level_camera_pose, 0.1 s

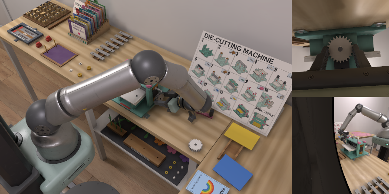R 22 926 825, -69 47 56, -63 0 -78, 50. Camera 981, -4 74 67, 100 5 0
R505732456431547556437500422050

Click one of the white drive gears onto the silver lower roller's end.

R505731457431547556437500422040
